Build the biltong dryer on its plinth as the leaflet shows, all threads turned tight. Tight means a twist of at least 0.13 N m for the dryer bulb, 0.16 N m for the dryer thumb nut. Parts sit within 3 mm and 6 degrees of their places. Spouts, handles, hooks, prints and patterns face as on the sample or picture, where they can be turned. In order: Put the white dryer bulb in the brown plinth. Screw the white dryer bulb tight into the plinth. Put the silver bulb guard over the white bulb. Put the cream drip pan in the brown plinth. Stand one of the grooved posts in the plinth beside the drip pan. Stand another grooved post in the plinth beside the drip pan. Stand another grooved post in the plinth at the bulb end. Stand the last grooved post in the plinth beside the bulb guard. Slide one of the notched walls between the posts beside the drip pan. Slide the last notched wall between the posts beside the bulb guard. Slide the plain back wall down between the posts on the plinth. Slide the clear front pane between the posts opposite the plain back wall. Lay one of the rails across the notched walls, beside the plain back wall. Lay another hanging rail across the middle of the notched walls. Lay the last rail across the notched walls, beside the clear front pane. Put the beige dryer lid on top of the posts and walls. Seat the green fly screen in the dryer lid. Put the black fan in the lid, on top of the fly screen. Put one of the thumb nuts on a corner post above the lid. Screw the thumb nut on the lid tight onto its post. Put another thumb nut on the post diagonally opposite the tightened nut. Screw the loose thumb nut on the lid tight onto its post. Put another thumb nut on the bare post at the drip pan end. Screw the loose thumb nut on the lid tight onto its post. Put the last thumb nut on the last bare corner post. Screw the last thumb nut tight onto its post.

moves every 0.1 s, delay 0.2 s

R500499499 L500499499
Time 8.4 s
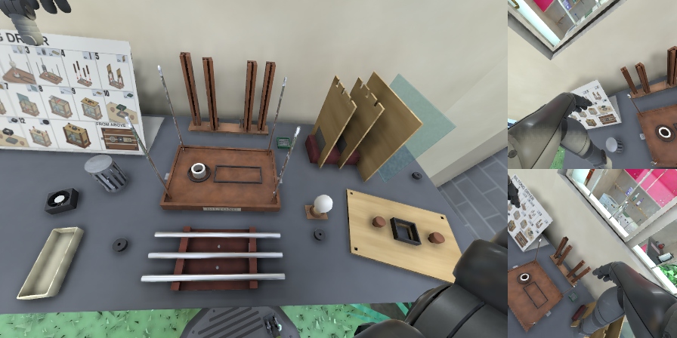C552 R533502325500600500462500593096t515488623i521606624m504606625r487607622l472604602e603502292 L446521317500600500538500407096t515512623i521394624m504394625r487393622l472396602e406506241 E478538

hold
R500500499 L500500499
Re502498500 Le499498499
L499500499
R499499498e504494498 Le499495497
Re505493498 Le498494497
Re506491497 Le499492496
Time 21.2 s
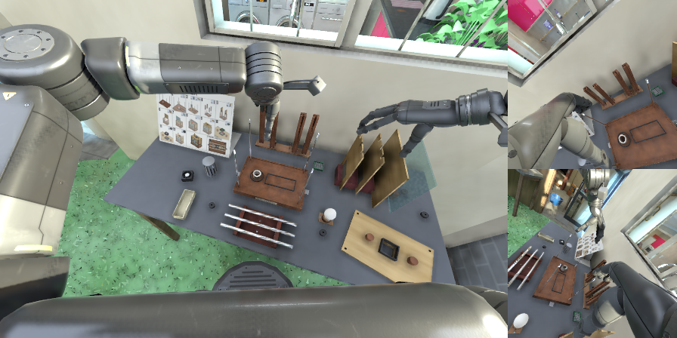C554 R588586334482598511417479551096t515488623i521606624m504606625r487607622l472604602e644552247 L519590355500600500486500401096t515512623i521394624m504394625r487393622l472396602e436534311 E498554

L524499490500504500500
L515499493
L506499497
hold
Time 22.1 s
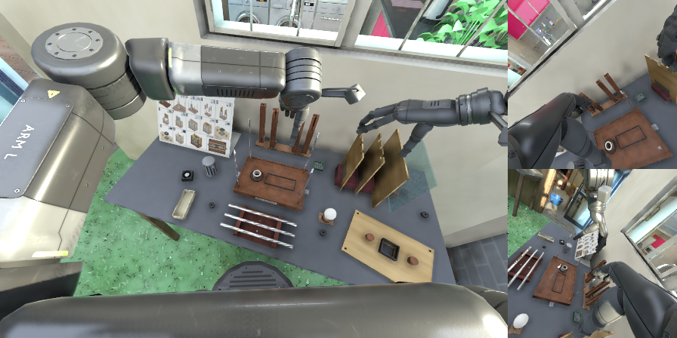C554 R588586334482598511417479551096t515488623i521606624m504606625r487607622l472604602e644552247 L534591350500600500480500402096t515512623i521394624m504394625r487393622l472396602e450534312 E498554

L498498499
L498498499
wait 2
B500500499
B502497491
B506493475
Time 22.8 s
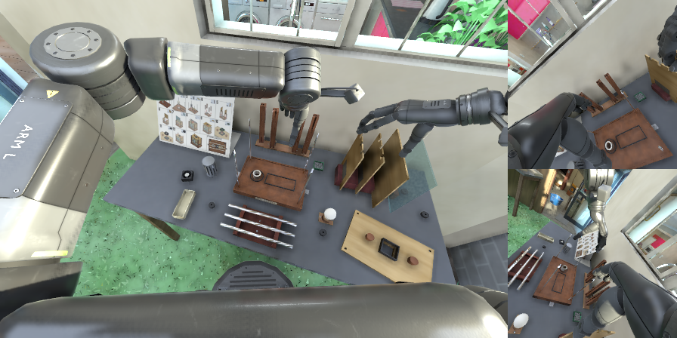C554 R588586334482598511417479551096t515488623i521606624m504606625r487607622l472604602e644552247 L534590350500600500480500402096t515512623i521394624m504394625r487393622l472396602e450534312 E498554

B510488458
L502500500 B512484446
B514481438
B514481436
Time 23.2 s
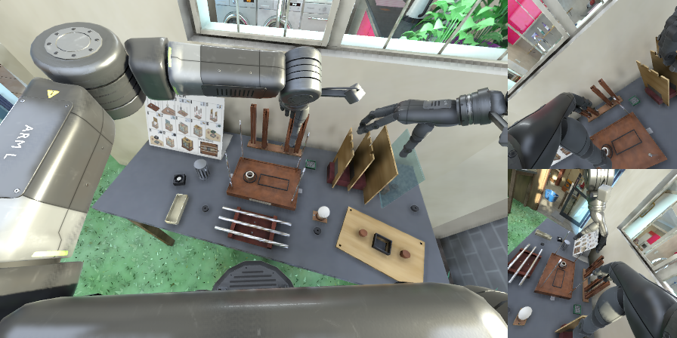C554 R588585334483598511417479551096t515488623i521606624m504606625r487607622l472604602e645552247 L534590351500600500480500402096t515512623i521394624m504394625r487393622l472396602e451534313 E498554

B513482438
B511484447
B509488460
B505494476
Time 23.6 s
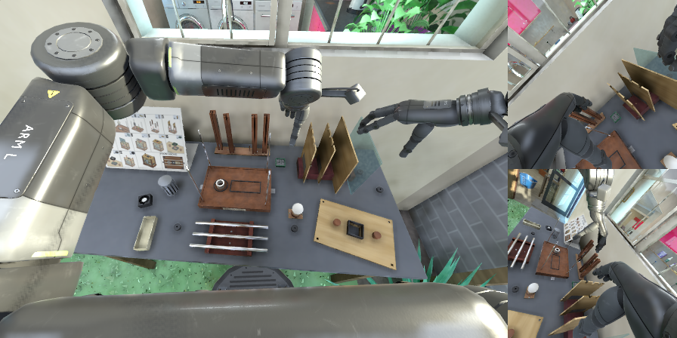C554 R588586333482598511417479551096t515488623i521606624m504606625r487607622l472604602e644552246 L534591350500600500480499402096t515512623i521394624m504394625r487393622l472396602e450534311 E498554

hold
hold
hold
hold
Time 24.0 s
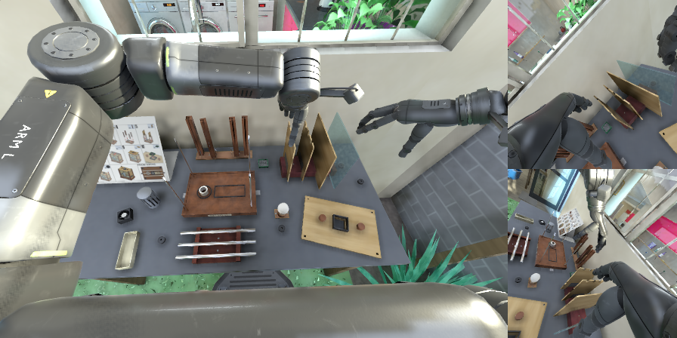C554 R587586333482598511417479551096t515488623i521606624m504606625r487607622l472604602e643552246 L533590350500600500480500402096t515512623i521394624m504394625r487393622l472396602e448534312 E498554

hold
hold
hold
hold
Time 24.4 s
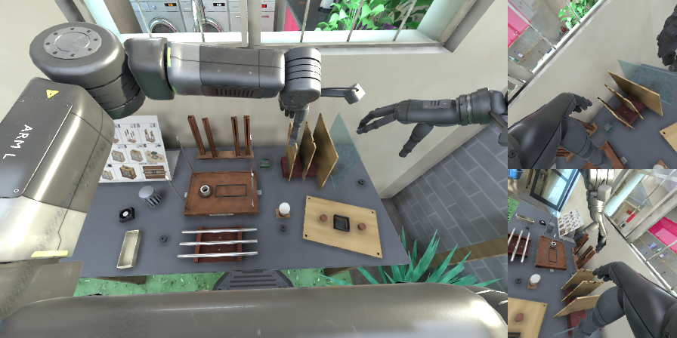C554 R588586334482598511417479551096t515488623i521606624m504606625r487607622l472604602e644552247 L534590350500600500480500402096t515512623i521394624m504394625r487393622l472396602e450534312 E498554

hold
hold
hold
Li499500500m500513500r500505501
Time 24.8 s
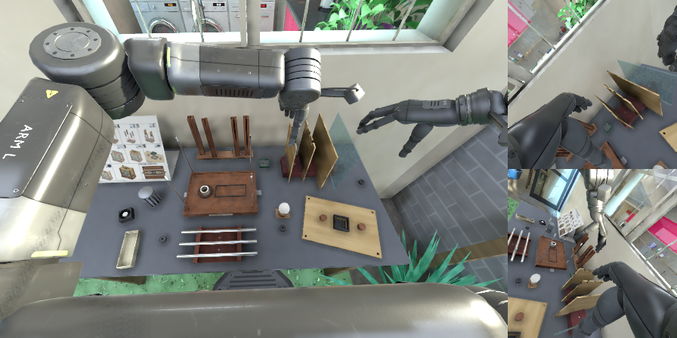C554 R588586334482598511417479551096t515488623i521606624m504606625r487607622l472604602e644552247 L534590350500600500480500402096t515512623i521394624m504394625r487393622l472396602e450534312 E498554

Li497500500m500539491r500528499l501515506
Li495500500m501556468r501560478l505546502
Li495500500m502547454r502559452l507563478
Lm502523460r504535447l506547454
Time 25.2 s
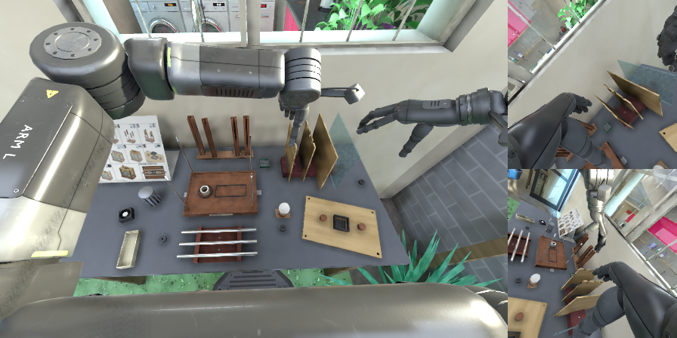C554 R588586334482598511417479551096t515488623i521606624m504606625r487607622l472604602e644552247 L534590350500600500480500402095t515512623i520394624m504410624r487402623l472399604e450534312 E498554

Lr502508466l504519457
R499499499 Lm500501492l500501478
Ll501500496
Lm500500499r500500499l500500498
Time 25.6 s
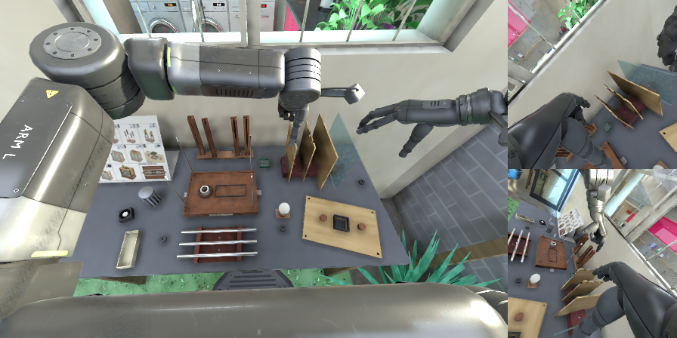C554 R588586334482598511417479551096t515488623i521606624m504606625r487607622l472604602e644552247 L534590350500600500480500402072t515512623i515395624m506456576r490460569l479462567e450534312 E498554

L499501498t500497501i500509502
L499506496t500491502i500514502l500499498
L499514492t500489501i500516501
L499525486t500489500i500512500
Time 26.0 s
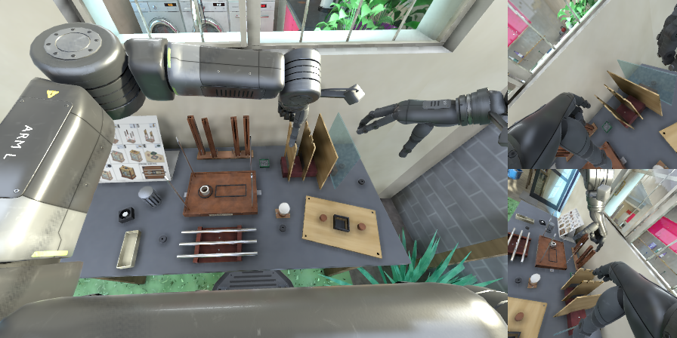C554 R588586334482598511417479551096t515488623i521606624m504606625r487607622l472604602e644552247 L534591350500600500480500402068t515511623i515400625m506456574r490460566l478461560e450534312 E498554

L499535482t500490500i500504500
L499541479t500489500i500505500e505520503
L499544477t500494501i500508500l500500499e508519502
L499545477t501480499i502524497m500500497r500500498l500500497
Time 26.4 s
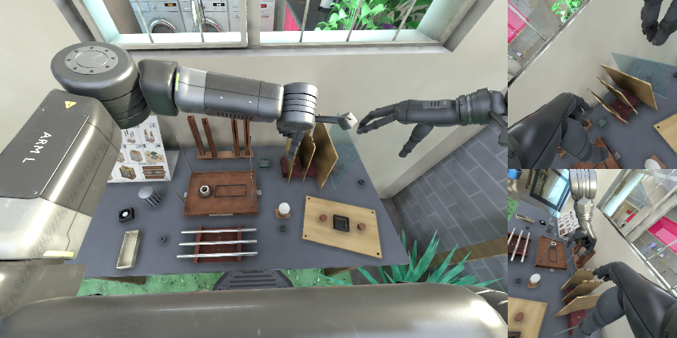C554 R588586334482598511417479551096t515488623i521606624m504606625r487607622l472604602e644552247 L534604344500600500480500402047t515497625i515413626m506456574r490460566l479461560e450540313 E498554

L499546477t500498500i499500500m500500501r499500500l501500500
L499543478t500489498i500506499m500500499r500500499l501500500e506536500
L499545477t499507500i499488501m500500502r500500501l500500501e505547497
L499545478i500493500e503551494
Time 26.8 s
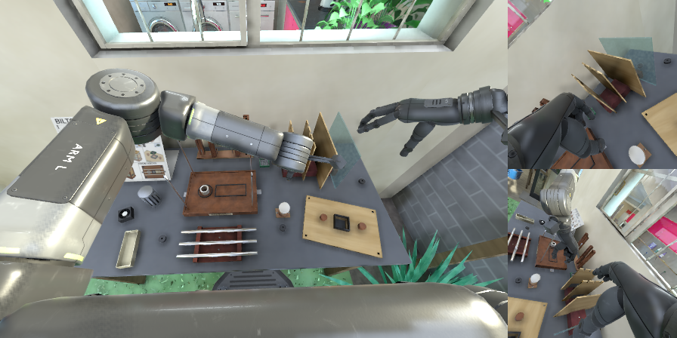C554 R588585334482598511417479551096t515488623i521606624m504606625r487607622l472604602e644552247 L534623334500600500480500402029t516484625i515425625m506456573r490460565l479461559e452549314 E498554

L499543479m500500501e501551491
L499537482e501543490
L499528485e503530491
L499519489e502520493
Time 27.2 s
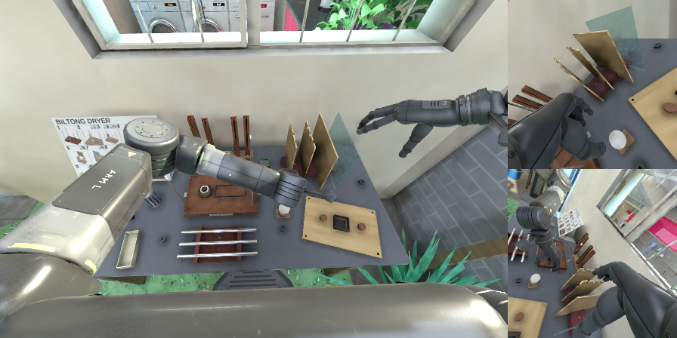C554 R588586334482598511417479551096t515488623i521606624m504606625r487607622l472604602e644552247 L535644325500600499480499402037t515489625i515417625m506456574r490460566l478461559e453571312 E498554

L499512493e501515494
L499505497
hold
hold
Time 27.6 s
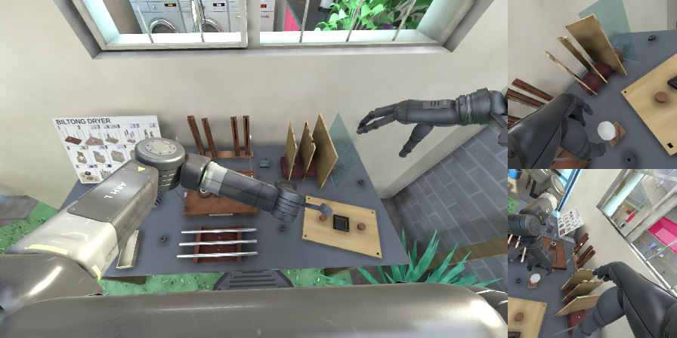C554 R588586334482598511417479551096t515488623i521606624m504606625r487607622l472604602e644552247 L534652321500600500480500402038t515490625i515417625m506456574r490460566l478461559e453582309 E498554

L499500500
L500506501
L500514501e501515494
L499520500e499523490
L498523500
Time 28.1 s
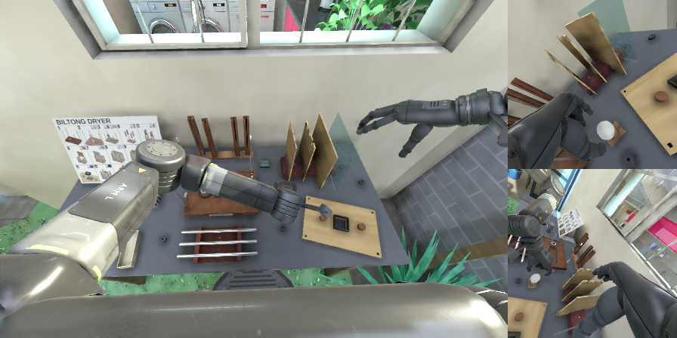C554 R588586334482598511417479551096t515488623i521606624m504606625r487607622l472604602e644552247 L535653321500600500480500402038t515490625i515417625m506456574r490460566l478461559e453583308 E498554

L499520500
L500514499
L499507499
hold
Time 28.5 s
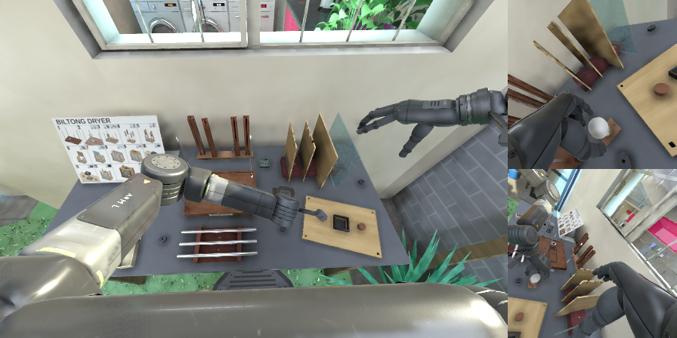C554 R588586334482598511417479551096t515488623i521606624m504606625r487607622l472604602e644552247 L535662321500600500480500402038t515490625i515417625m506456574r490460566l478461559e453591304 E498554

hold
Lt500496500i500503500
Lt500493500i500505500
Li500505500
Li500505500
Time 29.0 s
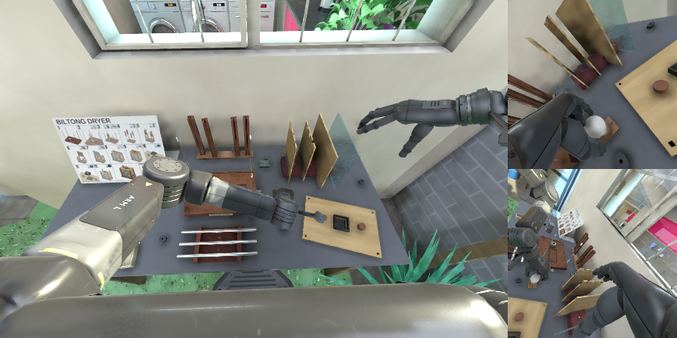C554 R588586334482598511417479551096t515488623i521606624m504606625r487607622l472604602e644552247 L535664321500600500480500402037t515489625i515417625m506456574r490460566l478461559e454592304 E498554

Lt500497500i500505500
Lt500497500i500505500
Lt500496500i500505500
Lt500495500i500505500
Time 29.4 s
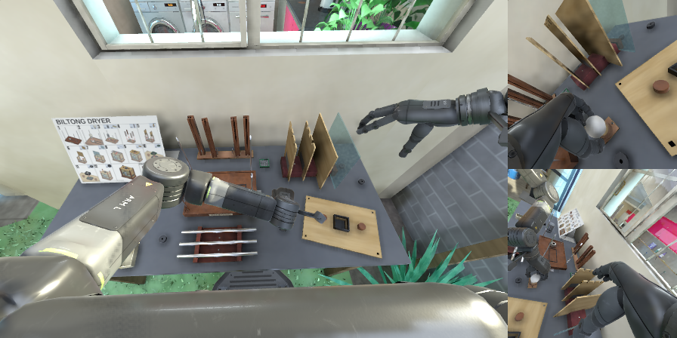C554 R588586334482598511417479551096t515488623i521606624m504606625r487607622l472604602e644552247 L535664321500600500480500402028t515483625i515424625m506456574r490460566l478461559e454592304 E498554

Lt500499500i500501500
Lt501494499i501506499m500500499r500500499
Lt501488498i501512498m500500497r500500497l501500497
Lt501485497i501514497
Lt501486497m500500497r500500497
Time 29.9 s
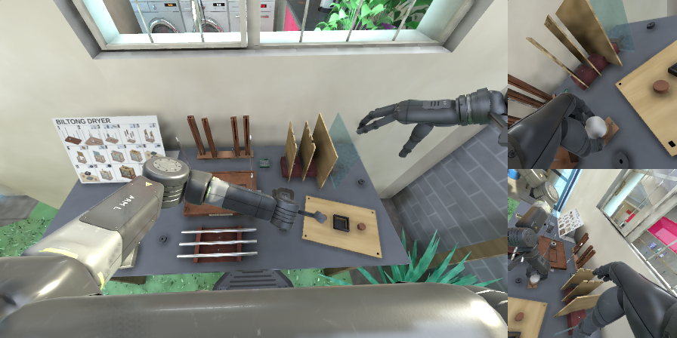C554 R588586334482598511417479551096t515488623i521606624m504606625r487607622l472604602e644552247 L535664321500600500480500402024t515480625i515426625m506456574r490460566l478461559e454592304 E498554

Lt501484497i502515497m500500497r500500497l501500498
Lm500500497l501499498
Lt501485497m500500497r500500497l500500498
Lm500500497r500500497l500500498
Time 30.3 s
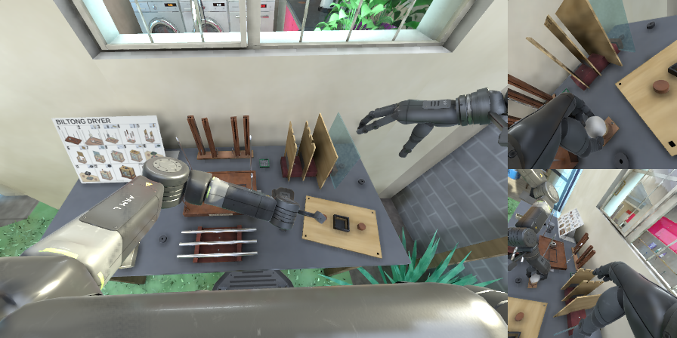C554 R588586334482598511417479551096t515488623i521606624m504606625r487607622l472604602e644552247 L535664321500600500480500402022t515479625i515427625m506456570r490460562l479461556e454592304 E498554

L499498500
L499495500m500500497r500499498l500499498
L499491500
L499486500
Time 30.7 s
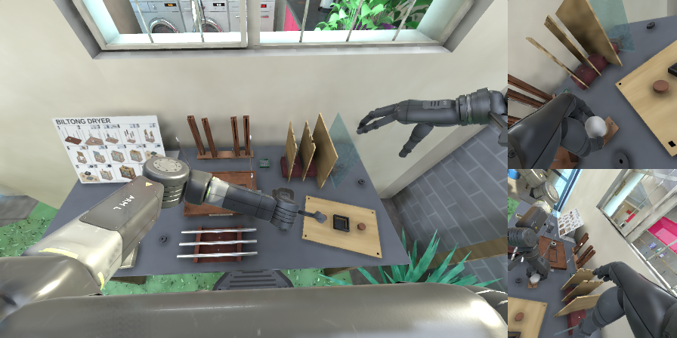C554 R588586334482598511417479551096t515488623i521606624m504606625r487607622l472604602e644552247 L535664321500600500480500402022t515479625i515427625m506456567r490460559l479460553e453592304 E498554

L499483500m500499498r499499499l500499499
L500486500
L499491499
L499495499r500499499l500499499
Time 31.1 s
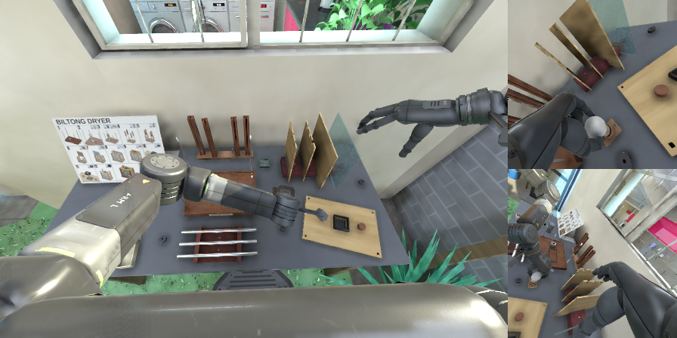C554 R588586334482598511417479551096t515488623i521606624m504606625r487607622l472604602e644552247 L535659321500600500480500402022t515479625i516427625m506456564r490459558l479459552e453590305 E498554

hold
hold
hold
Le505491504
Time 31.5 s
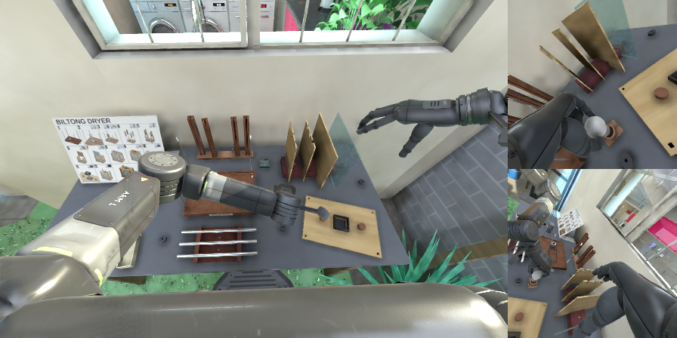C554 R588586334482598511417479551096t515488623i521606624m504606625r487607622l472604602e644552247 L535657321500600500480500402023t515479625i516427625m506455563r490458556l478458551e452589305 E498554

Le509479509
Le513472511
Le515470510
Le517471508
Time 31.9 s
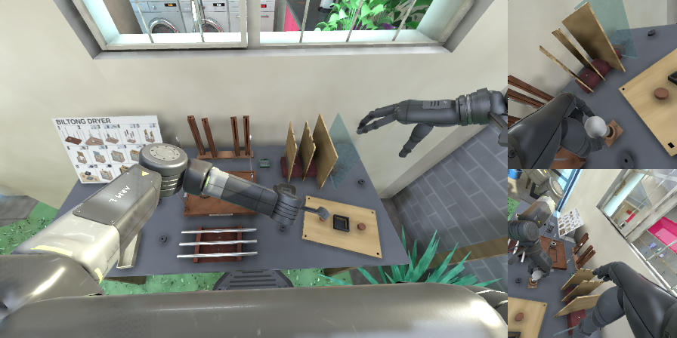C554 R588586334482598511417479551096t515488623i521606624m504606625r487607622l472604602e644552247 L535657321500600500480500402023t515479625i516427625m506455563r490458556l478458551e454585307 E498554

Le513478505
hold
hold
hold
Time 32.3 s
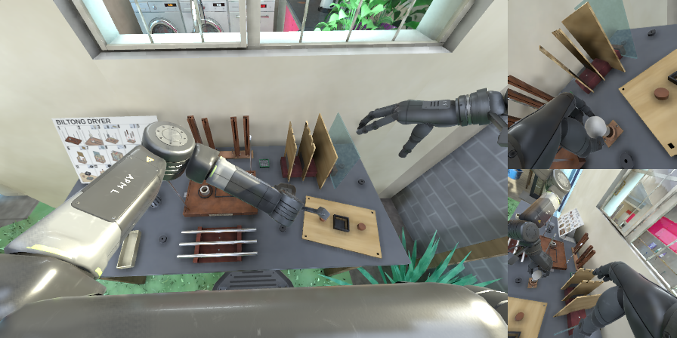C554 R588586334482598511417479551096t515488623i521606624m504606625r487607622l472604602e644552247 L535657321500600500480500402023t515479625i516427625m506455563r490458556l478458551e459573311 E498554

L499497500
L499494500500499500500e499505499
L499487500500497500500e495507499
L499480499500496500500e493508499
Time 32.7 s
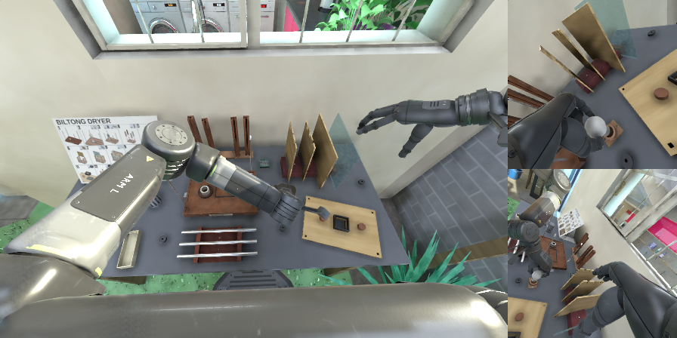C554 R588586334482598511417479551096t515488623i521606624m504606625r487607622l472604602e644552247 L535656321500600500480500402023t515479625i516427625m506455563r490458556l478458551e460573311 E498554

L499470499500494500500e493509498
L499461500500491500500e494509498
L498453501501489500500e497510497
L495451503500488500500e499511496
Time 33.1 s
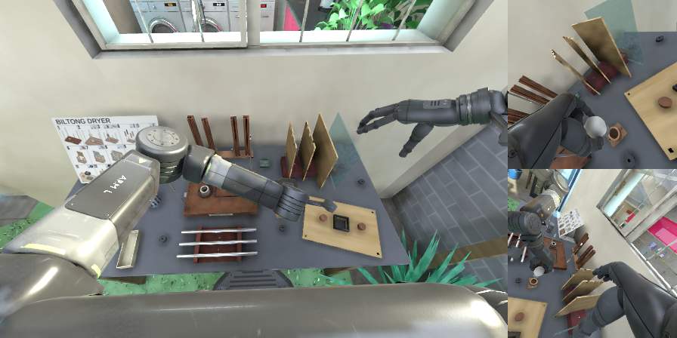C554 R588586334482598511417479551096t515488623i521606624m504606625r487607622l472604602e644552247 L535646321500600500488500401023t515479625i516427625m506455563r490458556l478458551e456576310 E498554

L488451510500486500500e498498501
L481455517500485500500e496481506
L474463525500485500500e488478507
L468475530500485500500e481475507
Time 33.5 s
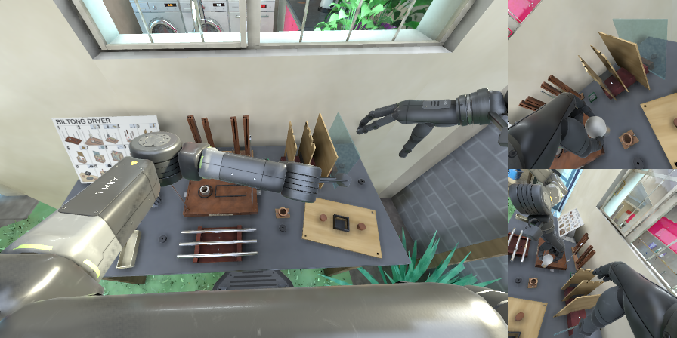C554 R588586334482598511417479551096t515488623i521606624m504606625r487607622l472604602e644552247 L531625325500600500508500400023t515479625i516427625m506455563r490458556l478458551e454578310 E498554

L461485534500486500500e475477505
L459491535500487500500e473484502
L457494531500487500500
L454495526500487501500t502485497r500499499
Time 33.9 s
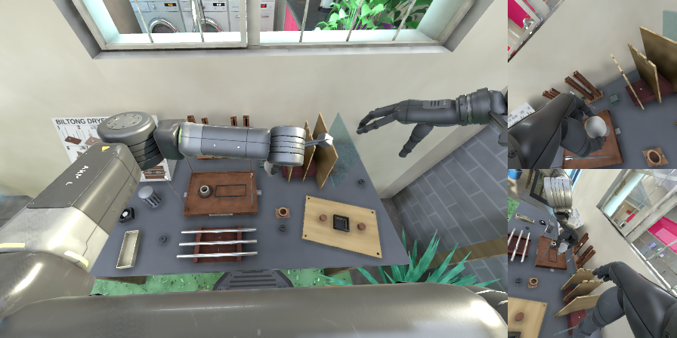C554 R588586334482598511417479551096t515488623i521606624m504606625r487607622l472604602e644552247 L516615338500600500529500404023t515479625i516427625m506455563r490458556l478458551e445568312 E498554

L451495520501487501500
L449495513501487500500e468496493
L448495505500487500500e463489491
L447495499500487500500e464483490
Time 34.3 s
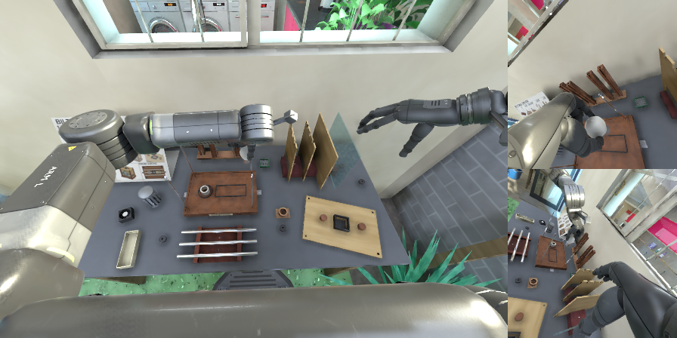C554 R588586334482598511417479551096t515488623i521606624m504606625r487607622l472604602e644552247 L496613348500600500548500412023t515479625i516427625m506455563r490457556l478458551e432566310 E498554

L447498493500488500500e461487486
L448501489500488500500e463487484
L451509488500489500500e468492483
L455519489500490501500
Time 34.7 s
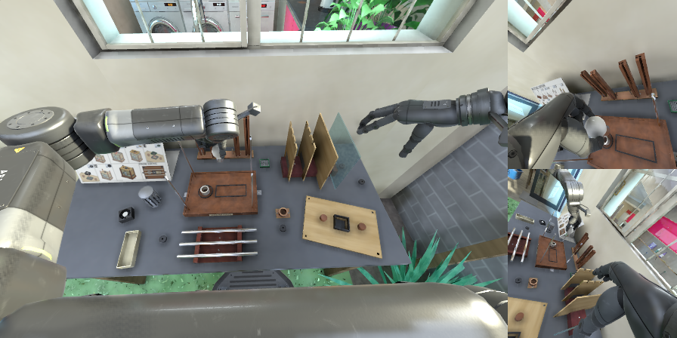C554 R588586334482598511417479551096t515488623i521606624m504606625r487607622l472604602e644552247 L473613347500600500564500423023t515479625i516428625m506455563r490457556l478458551e415561305 E498554

L465533492499492501500
L477544495499495500500
L488548497500497500500e497522494
L495547499e503520498
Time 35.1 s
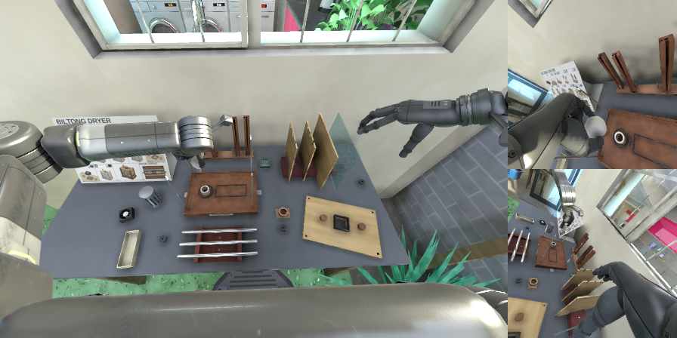C554 R588586334482598511417479551096t515488623i521606624m504606625r487607622l472604602e645552247 L456624343500600500574500432023t515479625i516428625m506455563r490457556l478458551e403562297 E498554

L499541499e506519499
L499534499e506517499
L499524500e504512499
L499518499e503509499
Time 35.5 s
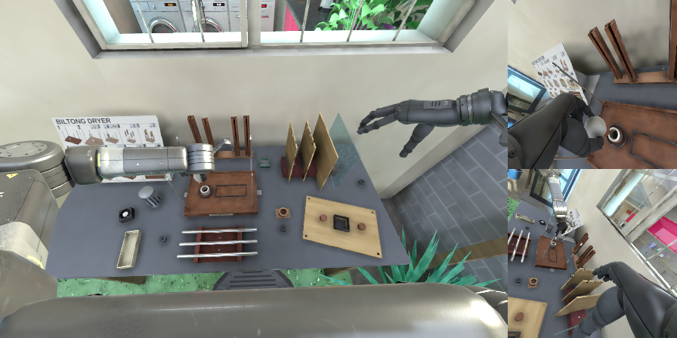C554 R588586334482598511417479551096t515488623i521606624m504606625r487607622l472604602e645552247 L454643342500600500575500434023t515479625i516428625m506455563r490457556l478458551e403571295 E498554

L499509499
L499504500
hold
L499500499
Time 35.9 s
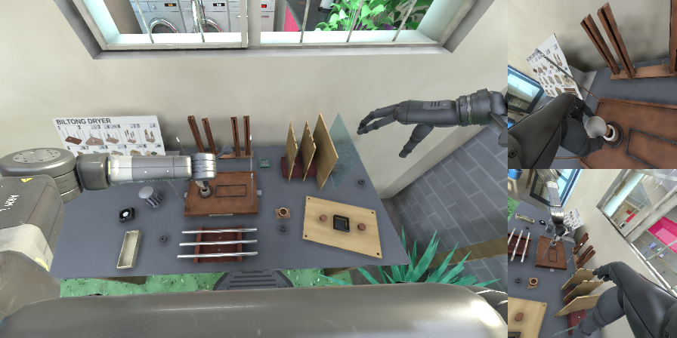C554 R588586334482598511417479551096t515488623i521606624m504606625r487607622l472604602e645552247 L454650342500600500575500434023t515479625i516428625m506455563r490457556l478458551e405576295 E498554

hold
L499499499
hold
L500501500
L500503500
L500504499
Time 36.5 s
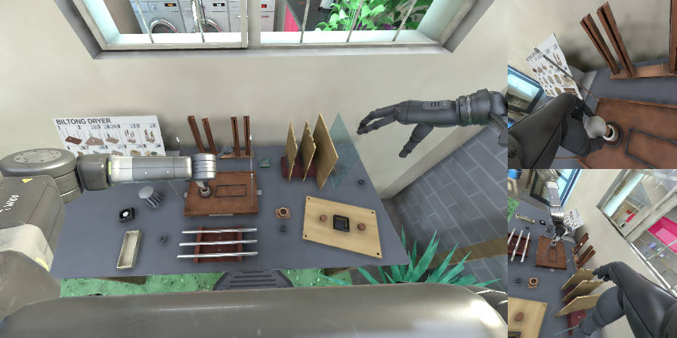C554 R588586334482598511417479551096t515488623i521606624m504606625r487607622l472604602e645552247 L454651342500600500575500434023t515479625i516428625m506455563r490457556l478458551e405576295 E498554

L500505499
L499505500
L499504500
L499504500
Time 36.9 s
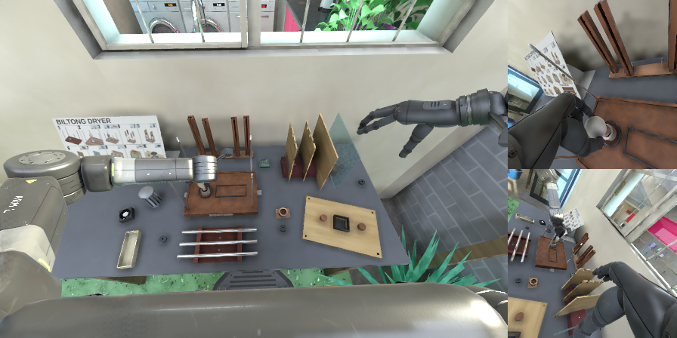C554 R588586334482598511417479551096t515488623i521606624m504606625r487607622l472604602e645552247 L454653342500600500575500434023t515479625i516428625m506455563r490457556l478458551e405577295 E498554

L499504499
L500504499
L500505500
L499505500
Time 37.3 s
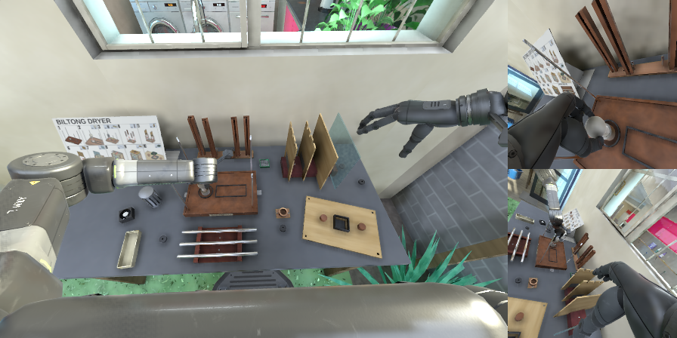C554 R588586334482598511417479551096t515488623i521606624m504606625r487607622l472604602e645552247 L454655342500600500575500434023t515479625i516428625m506455563r490457556l478458551e406578295 E498554

L499504499
hold
L499499500
hold
